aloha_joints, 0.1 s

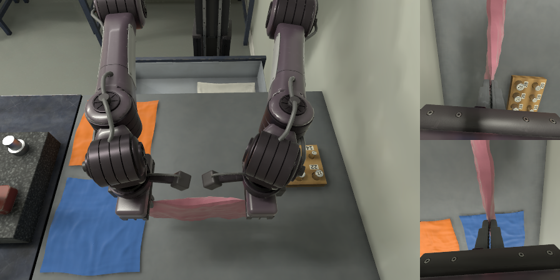R joints 57 -9 -5 36 -6 -93 -77, 689 -102 1086, 0 1 -100, 100 5 0, 2. L joints 52 -8 -4 45 -13 -97 -65, 675 116 1087, 0 0 -100, -100 -6 0, 2. Torso joints 942. Base. Camera 834 34 1626, -49 -2 -87, -5 100 1
[0.908, -0.131, -0.068, 0.780, -0.228, -1.692, -1.140, 0.02, 0.989, -0.158, -0.092, 0.634, -0.102, -1.623, -1.339, 0.02, 0.942, 0.000, 0.000, 0.000]

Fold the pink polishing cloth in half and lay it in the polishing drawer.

[0.909, -0.130, -0.069, 0.772, -0.227, -1.685, -1.141, 0.00, 0.992, -0.156, -0.091, 0.626, -0.113, -1.618, -1.330, 0.01, 0.945, 0.000, 0.000, 0.000]
